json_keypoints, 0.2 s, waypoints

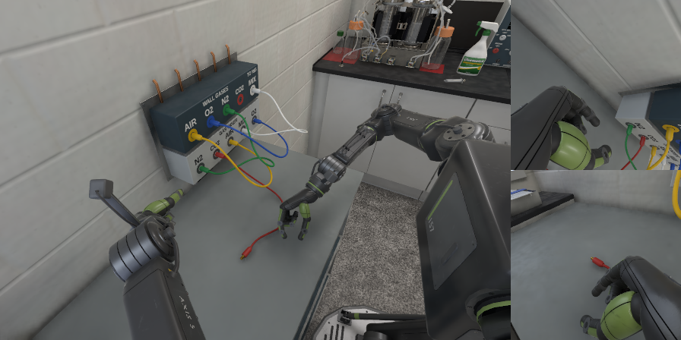R 382 -67 55, -16 69 -70, 97 23 0, 17, tips 15 24 124, 15 69 125, 7 44 74, -10 40 66, -21 39 59. L 622 82 284, 5 -96 -27, -77 -21 60, 17, tips 15 -24 124, 15 -69 125, 7 -43 74, -10 -40 66, -21 -39 59. Base. Camera 307 370 694, 28 -69 -66, -94 -35 -4
{"right": {"points": [401.6, -150.6, 139.6, 363.8, -71.6, 55.5, 399.8, -63.1, 55.4], "thumb": [15.0, 24.4, 124.2], "index": [15.3, 68.9, 125.0], "middle": [6.6, 43.8, 73.7], "ring": [-10.1, 40.3, 66.0], "little": [-21.4, 39.4, 59.2]}, "left": {"points": [615.2, 197.7, 316.4, 607.6, 78.4, 295.2, 636.0, 86.1, 273.2], "thumb": [15.3, -24.4, 124.2], "index": [15.1, -69.2, 125.1], "middle": [6.6, -43.1, 73.8], "ring": [-10.2, -40.3, 65.8], "little": [-21.5, -38.8, 59.3]}, "base": [0.0, 0.0, 0.000]}

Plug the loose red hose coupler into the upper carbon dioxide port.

{"right": {"points": [417.2, -132.9, 141.6, 392.4, -48.9, 57.5, 428.9, -46.2, 57.5], "thumb": [15.2, 24.9, 124.4], "index": [15.1, 68.7, 125.5], "middle": [6.5, 43.8, 73.8], "ring": [-10.2, 40.5, 65.4], "little": [-21.6, 39.7, 58.4]}, "left": {"points": [615.4, 197.8, 316.3, 607.8, 78.5, 295.1, 636.2, 86.2, 273.1], "thumb": [15.3, -24.2, 124.0], "index": [14.6, -69.4, 125.0], "middle": [6.6, -43.2, 73.7], "ring": [-10.3, -40.6, 65.3], "little": [-21.2, -38.8, 59.3]}}
